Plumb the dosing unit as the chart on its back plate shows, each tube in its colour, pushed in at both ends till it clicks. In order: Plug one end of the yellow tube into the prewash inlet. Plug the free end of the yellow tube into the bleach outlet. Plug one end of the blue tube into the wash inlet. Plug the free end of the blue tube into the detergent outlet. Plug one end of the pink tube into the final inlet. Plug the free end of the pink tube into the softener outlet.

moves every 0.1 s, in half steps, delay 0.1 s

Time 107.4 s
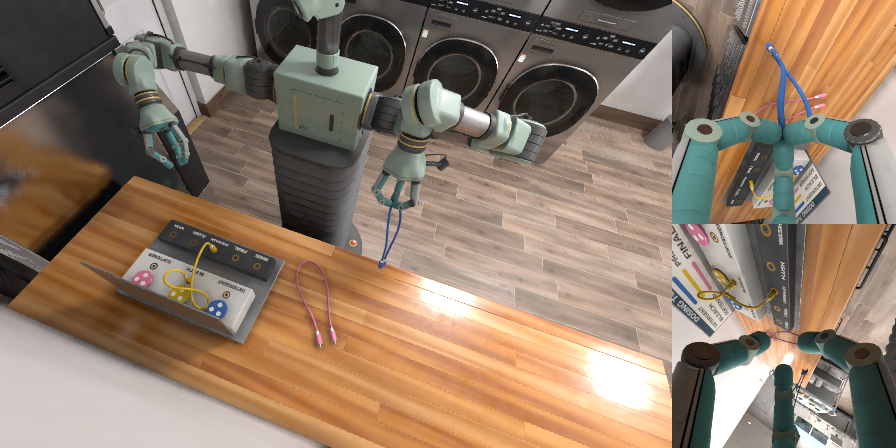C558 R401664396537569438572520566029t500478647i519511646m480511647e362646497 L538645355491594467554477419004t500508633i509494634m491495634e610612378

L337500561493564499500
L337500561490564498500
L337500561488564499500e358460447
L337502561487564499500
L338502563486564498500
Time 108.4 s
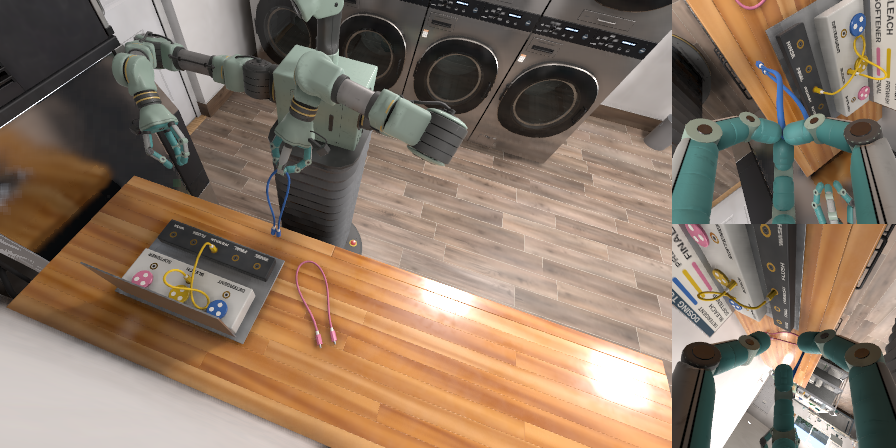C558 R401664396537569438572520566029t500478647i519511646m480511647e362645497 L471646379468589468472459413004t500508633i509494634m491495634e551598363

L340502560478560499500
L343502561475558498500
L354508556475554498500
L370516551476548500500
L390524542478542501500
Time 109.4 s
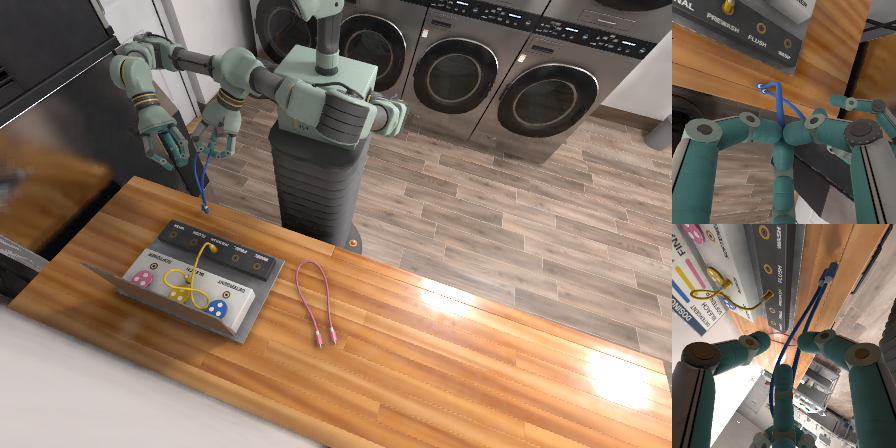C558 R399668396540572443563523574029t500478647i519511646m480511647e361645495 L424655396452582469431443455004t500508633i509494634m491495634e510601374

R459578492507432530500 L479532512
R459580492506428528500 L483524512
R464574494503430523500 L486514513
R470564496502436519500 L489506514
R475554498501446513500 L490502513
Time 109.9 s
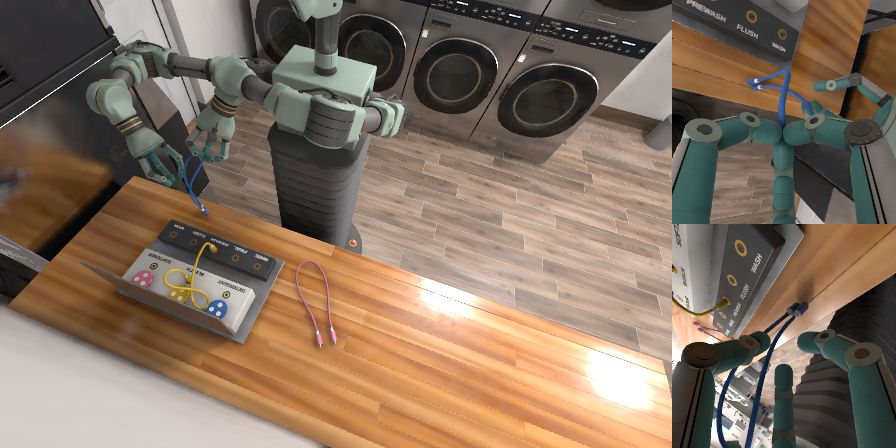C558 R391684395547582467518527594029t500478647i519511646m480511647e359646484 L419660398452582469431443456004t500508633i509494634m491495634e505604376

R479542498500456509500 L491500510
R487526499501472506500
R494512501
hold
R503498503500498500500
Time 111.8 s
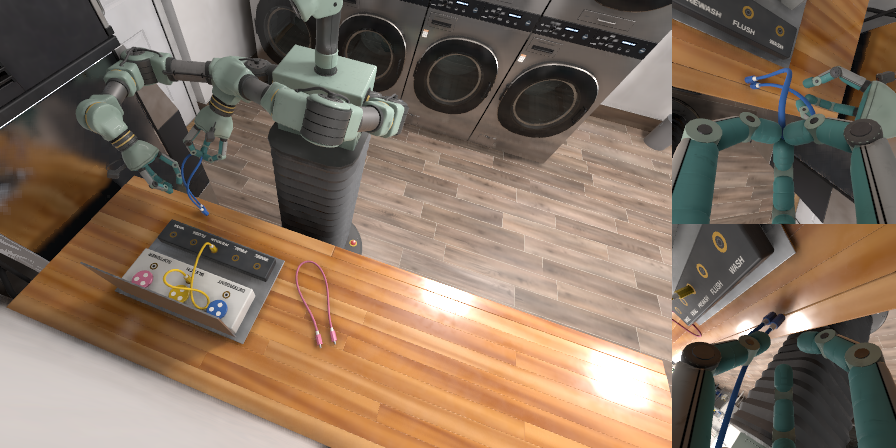C558 R388690395550584478497527596029t500478647i519511646m480511647e359647478 L418661399452582469431443456004t500508633i509494634m491495634e504604376

R484496509 L484496509 B500510500
R479496512 L479496512 B500513500
R474496511 L474496511 B500515500
R471496513 L471496513 B500515500
R469496514 L467498515 B501515500
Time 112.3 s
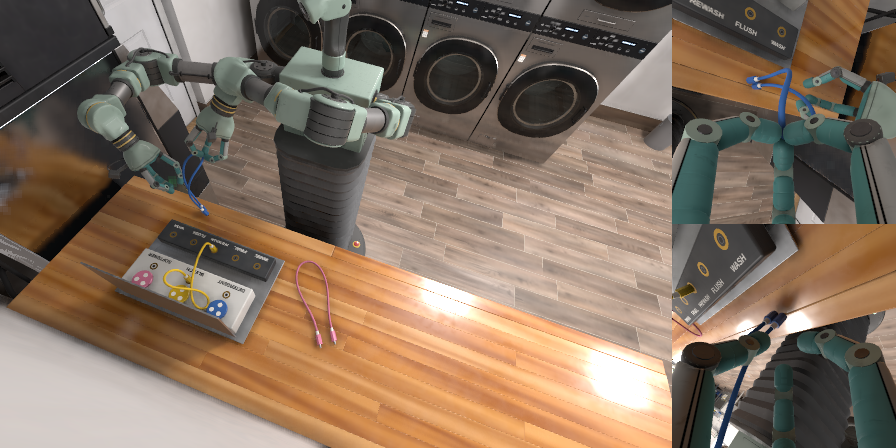C558 R389690395550584477497527596029t500478647i519511646m480511647e366647478 L419661398452582469431443456004t500508633i509494634m491495634e506605377

R467498515 L467498515 B501514500
R468498512 L469500514 B500512500
R474498511 L476498511 B500510500
R481498511 L481496513 B500508500
R489498509 L489496509
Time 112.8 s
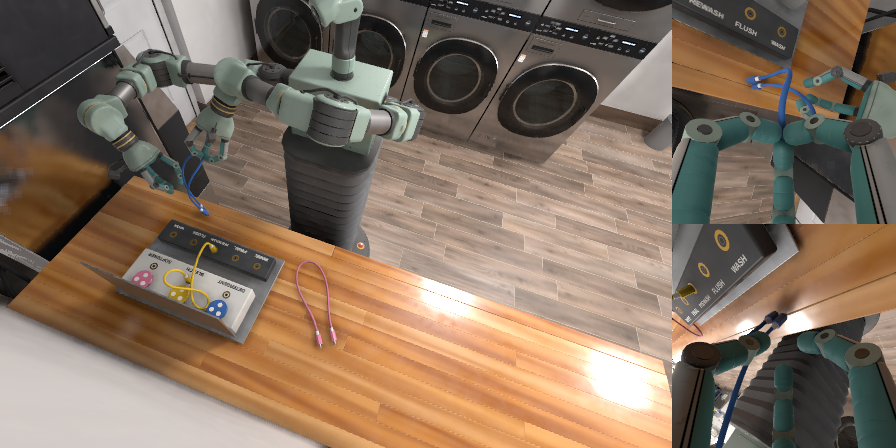C558 R388690395550584477498527596029t500478647i519511646m480511647e372647477 L419661398452582469431443456004t500508633i509494634m491495634e507606379

B500501500
R499498503 L499498503
hold
hold
hold
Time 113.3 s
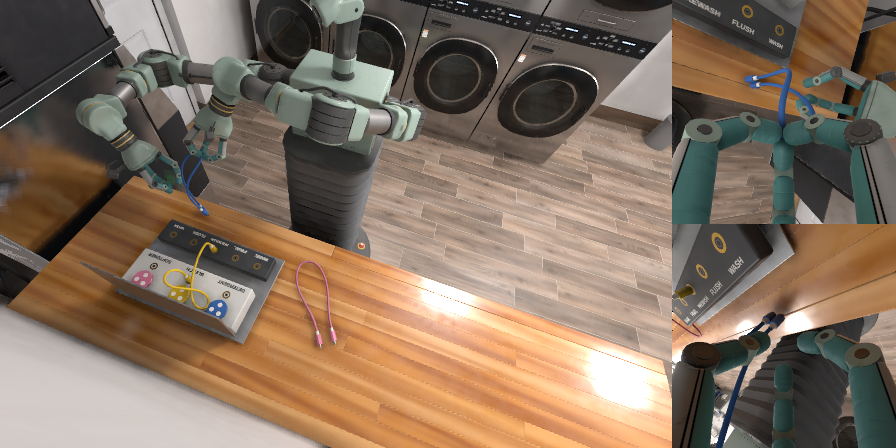C558 R387690395550584478498527596029t500478647i519511646m480511647e372647477 L418661399452582469431443456004t500508633i509494634m491495634e506606380

hold
hold
hold
hold
R511508506502514499500
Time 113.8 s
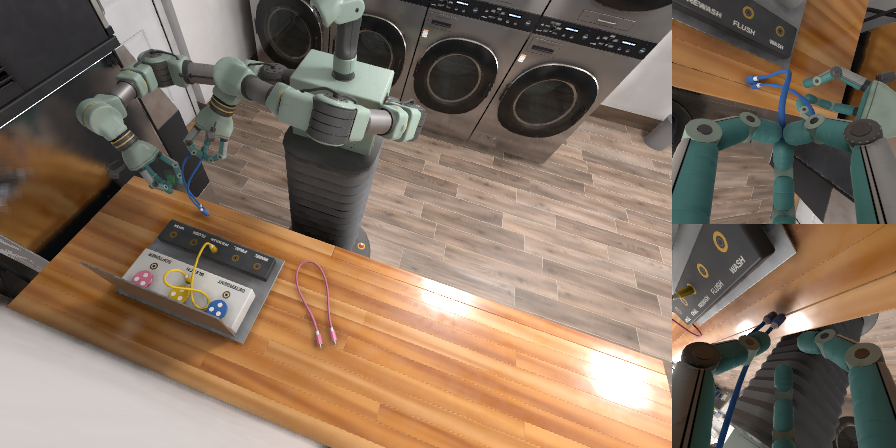C558 R388690395550584478497527596029t500478647i519511646m480511647e372647477 L418661399452582469431443456004t500508633i509494634m491495634e506606380

R521518508503528497500
R535534515506548493500
R545544517507560490500
R552554519506570489500
R553556516504570485500
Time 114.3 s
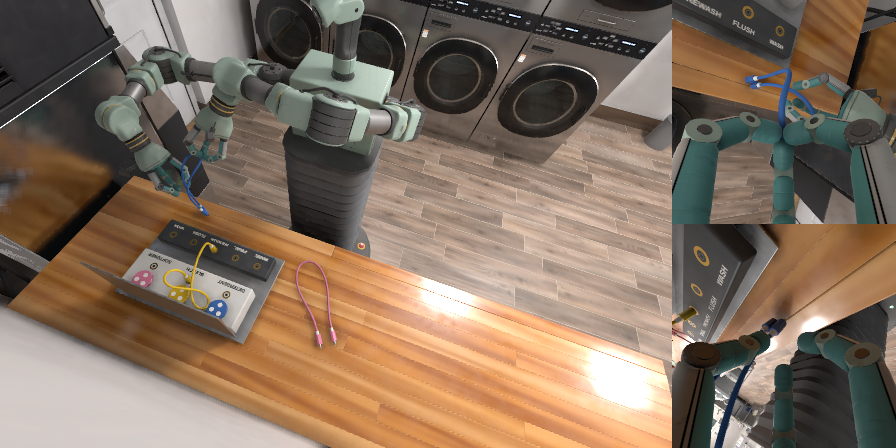C558 R392696396545583468523524594029t500478647i519511646m480511647e373648484 L418661399452582469431443456004t500508633i509494634m491495634e506606380

R554556503504560485500
R552552488502546486500
R545544473500528491500
R539536465
R532524464
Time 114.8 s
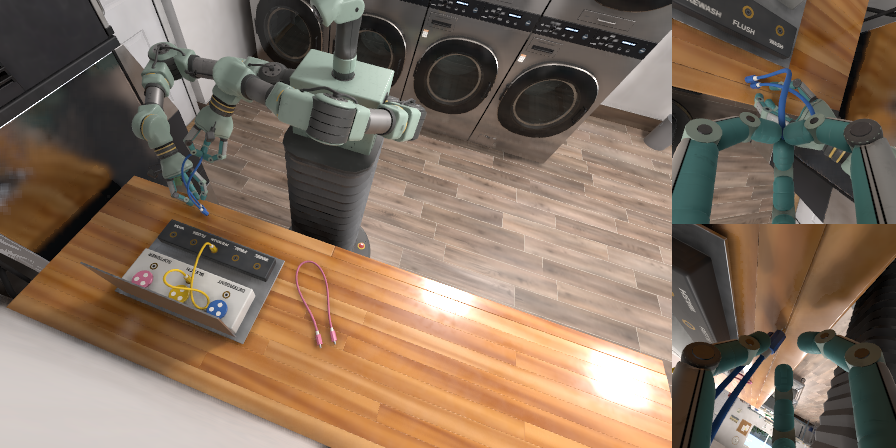C558 R402708394539580454556519581029t500478647i519511646m480511647e374650490 L418661399452582469431443456004t500508633i509494634m491495634e506606380

R526514469
R518504481
R511500491500500500500
hold
hold
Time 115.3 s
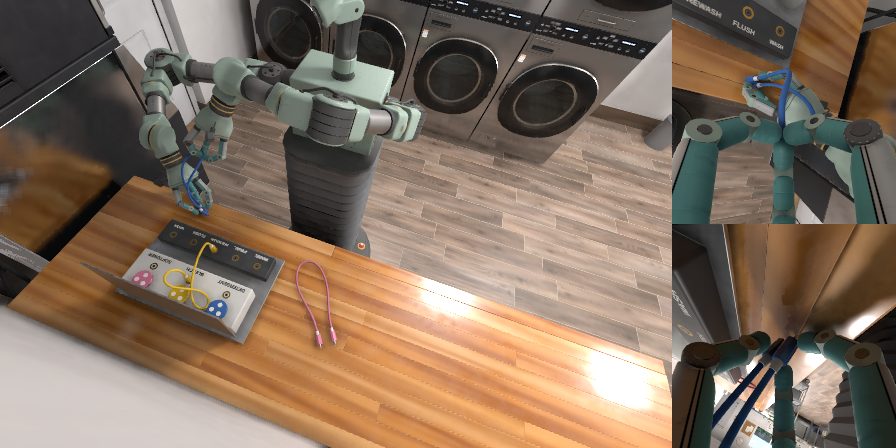C558 R405710390539580454557518580029t500478647i519511646m480511647e373651485 L418661399452582469431443456004t500508633i509494634m491495634e506606380

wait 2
Rt500506500i496498500m505498500
R505496502
Rt500506500i496498500m505497500
R505496502t500506500i496497500m505497500
Rt500506500i496497500m505497500
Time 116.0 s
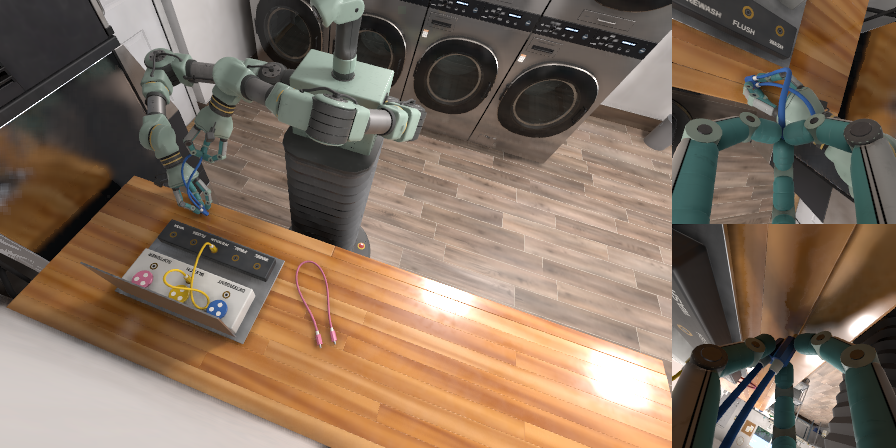C558 R406710389539580454557518580020t500483647i516510646m485509647e373651485 L418661399452582469431443456004t500508633i509494634m491495634e506606380

Rt500506500i496497500m505497500
Rt500508496i491495495m510494494
Rt500515490i481489487m520488486
Rt500521486i474485480m526484479
Ri476487483m524484481
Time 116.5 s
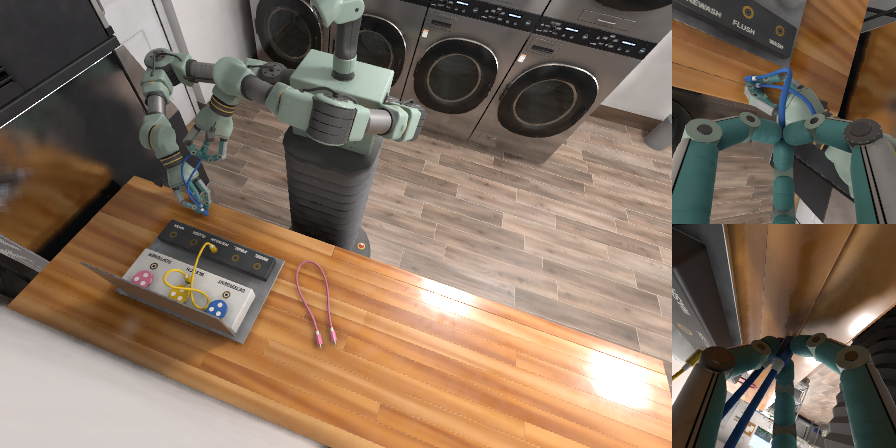C558 R406710390539580454557518580011t500488646i512507645m489508646e373651485 L418661399452582469431443456004t500508633i509494634m491495634e506606380

Ri477488484
hold
hold
R492484508501500502500
R478470514502498504500 L504498500500502500500
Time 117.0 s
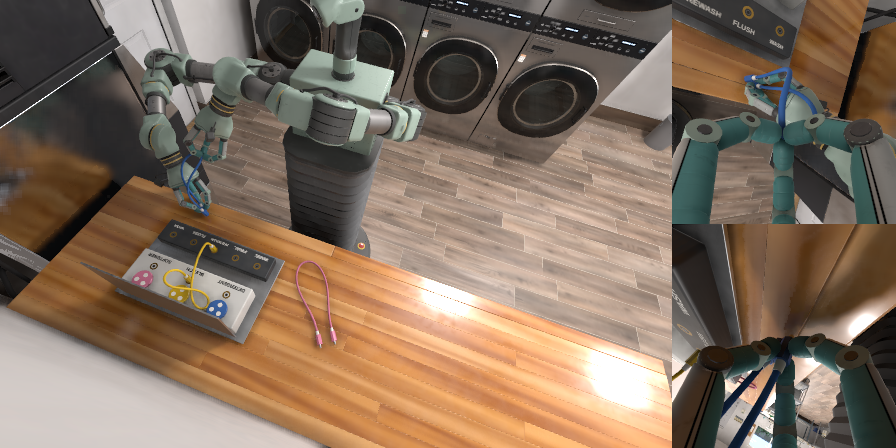C558 R406710390539580454557518580010t500488646i512507645m489507646e373651485 L418661399452582469431443456004t500508633i509494634m491495634e506606380

R460450522502496505500 L508496488500516496500
R446436522504492509500 L510496474502530490500
R440434498507486516500 L511496460502548486500
R442438467512480521500 L509498452502558486500
R452452431516474526500m522483482e487486386 L507498447503564488500e520526465
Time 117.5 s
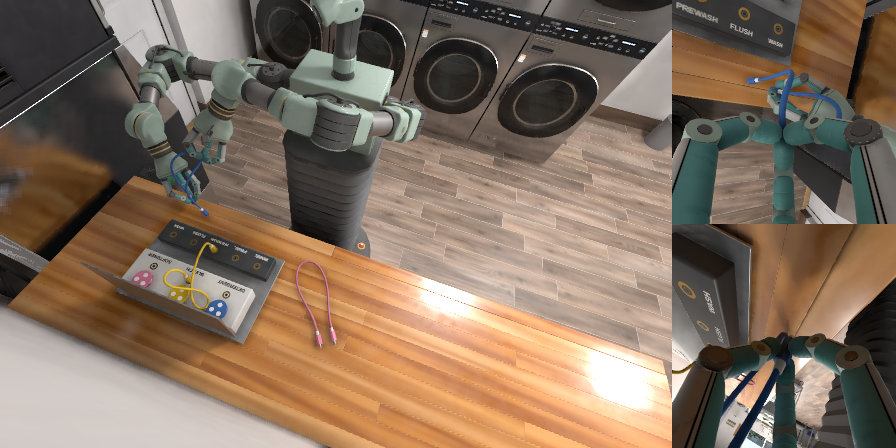C558 R396700392536584458551519584010t500488646i512507645m489507646e373649485 L419661395452585478421447468004t500508633i509494634m491495634e511609373

R466464408517472528500 L503498446502568490500e523542457
R483476396519470529500 L499498448502568495500
R496482397518472527500 L495496454503570497500
R510490404518474525500 L491498456503570501500
R516496417514476522500 L487498460503568503500
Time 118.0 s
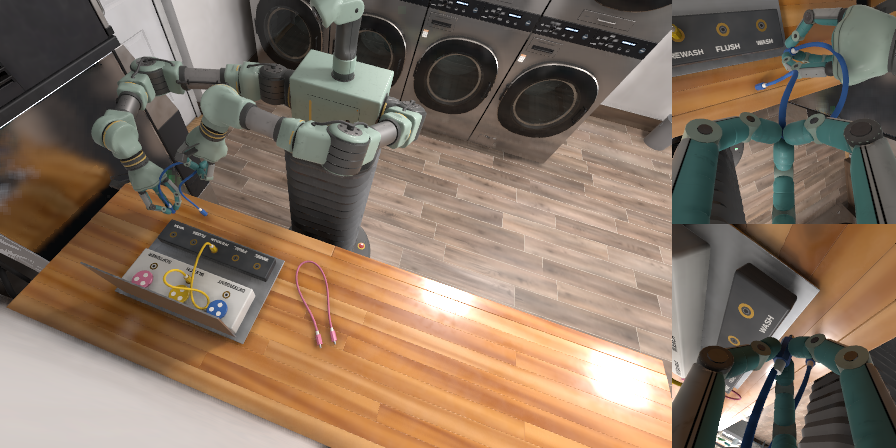C558 R390695374527593476531516594010t500488646i512507645m489507646e373644456 L418661385453588503412453507004t500508633i509494634m491495634e514617366

R517502434512482517500 L487498466502560505500
R516508451509486511500 L489498474502546505500
R511506471505492507500 L494498485500530504500
hold
hold
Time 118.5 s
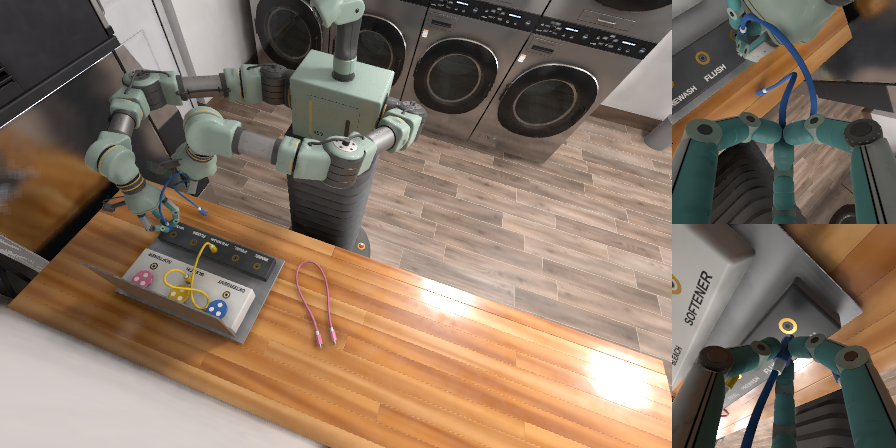C558 R392696362520597485518511598010t500488646i512507645m489507646e376641441 L416661379455587521421450535004t500508633i509494634m491495634e512622366

hold
hold
Ri478489485m522482482
R504502500498500496500
R503510501494500492500
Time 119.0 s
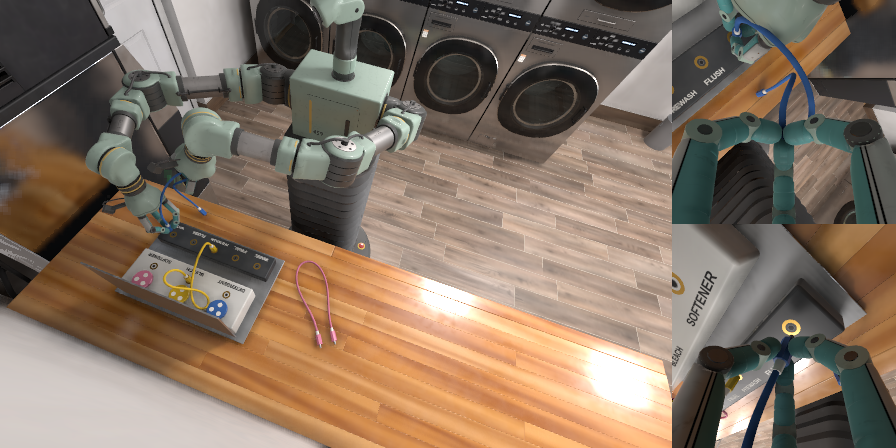C558 R392696362520597485518511598010t500488646i511507645m489507646e377641441 L416661379455587521421450536004t500508633i509494634m491495634e512622366

R502514504490500487500
R500516504487500486500
R500512504489500490500
R502512504 L504496505
R505512502
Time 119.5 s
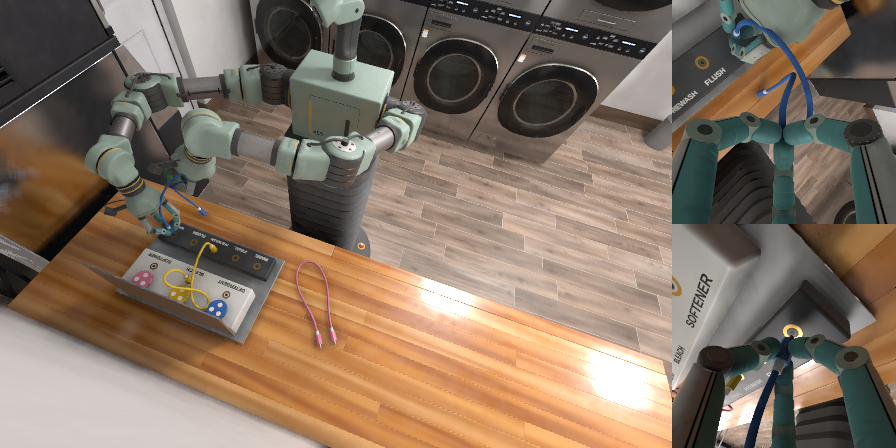C558 R392699362527594479519516597010t500488646i511507645m489506646e375646445 L415661379455587521421450536004t500508633i509494634m491495634e512622366

R504514500
R504510500
hold
R503508501502500499500i480488486
hold
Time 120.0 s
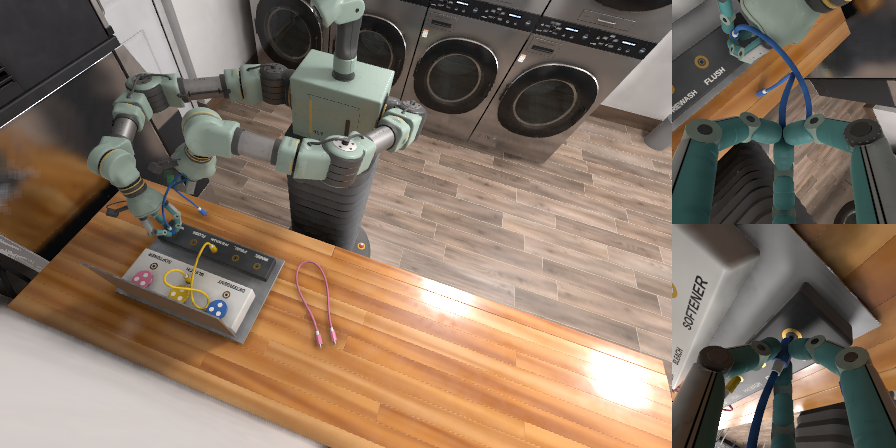C558 R392701362527594478519517597010t500488646i510507645m488506646e375646446 L416661379455587521421450536004t500508633i509494634m491495634e512622366

hold
Ri481487487m524484482
Rt500523484i477484482m530482475
R503508503t499534474i466477466m540477458
R503510503t499535471i464476462m542476454
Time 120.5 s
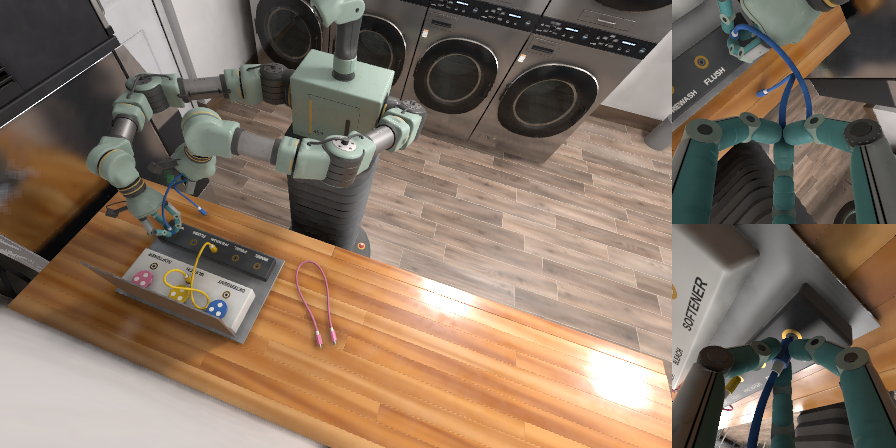C558 R392701362528593478519517597009t500489645i510508644m487506646e375646445 L416661379455587521421450536004t500508633i509494634m491495634e512622366

R505516502
R505520502t499534472
R507528501
R507534501
R507540501t500533474i463476459m542477456
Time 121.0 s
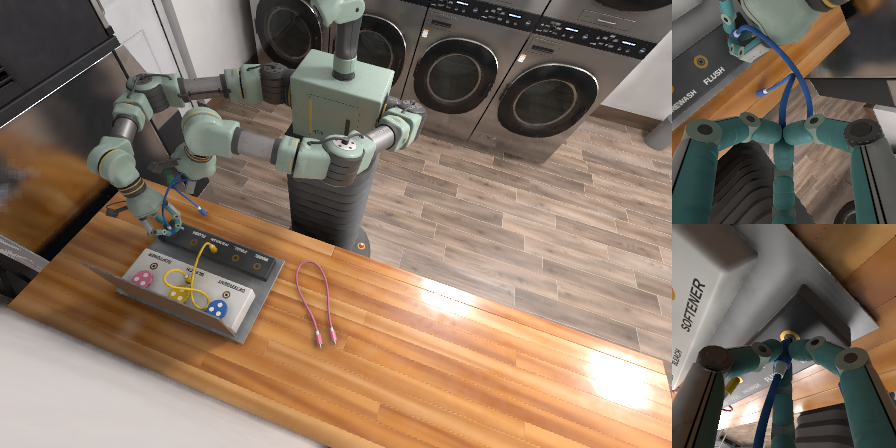C558 R391702362528593477519518597008t500490644i509508644m487506645e375647445 L416661379455587520421450536004t500508633i509494634m491495634e512622366

R507540501
R507540501
hold
hold
hold
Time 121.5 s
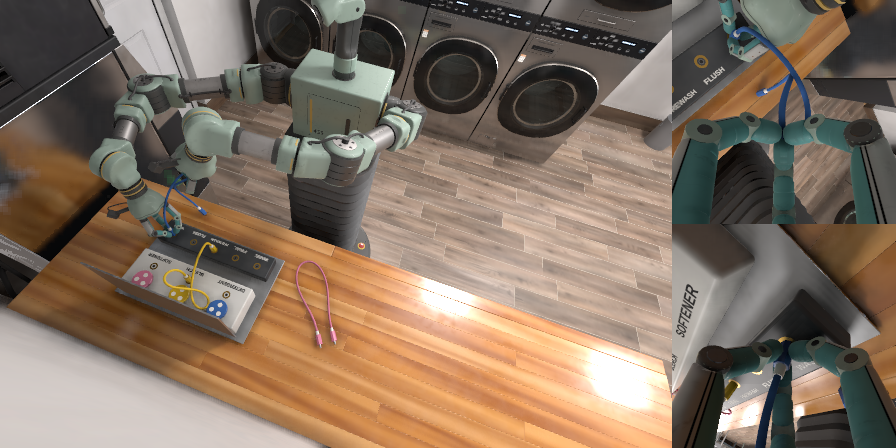C558 R391703362528593477519518596008t500490644i509508644m487506645e375648445 L416661379455587520421450536004t500508633i509494634m491495634e512622366

R510520502
R509506500
R509498500
R510490502502500499500
R510490502
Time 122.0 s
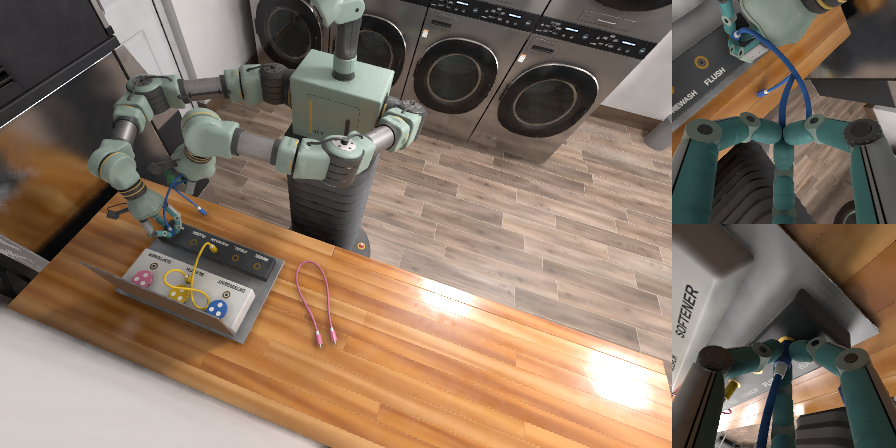C558 R391703362528594479519516597008t500490644i509509644m487506646e375647445 L415661379455587521421450536004t500508633i509494634m491495634e512622366

R510490502 L506496504
hold
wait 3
R505496502500500500500
hold
hold
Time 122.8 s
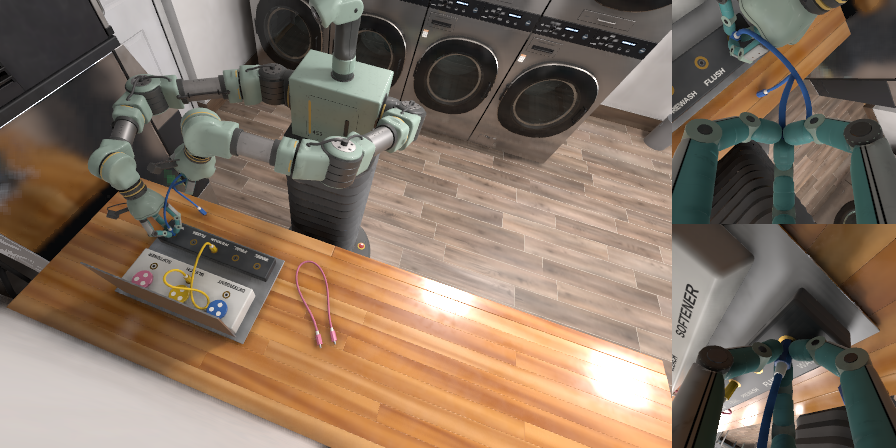C558 R391703362527594479520516597008t500490644i509508644m488506646e375647445 L415661379455587521421450536004t500508633i509494634m491495634e512622366

hold
R503496503
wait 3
Rt500525484i471481474m533481472
Rt500508496i490494494m511493494
Rt500499500i501500500m499500500
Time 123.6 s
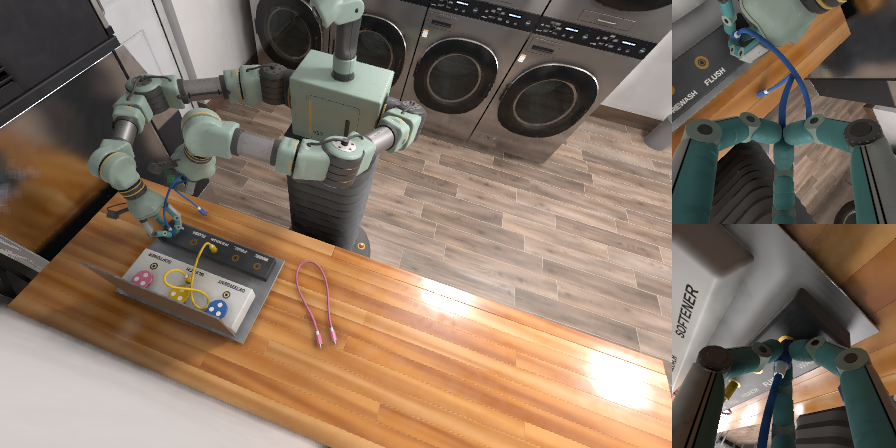C558 R391703362527594479519516597009t500490644i509508644m487506646e375647445 L415661379455587521421450536004t500508633i509494634m491495634e512622366

Rt500498500i502501500m499501500
Rt500497499i503502500m498501499
Rt500496499i504502500m497502499
Rt500493501i506502501m496503500
Rt500493502m497503501
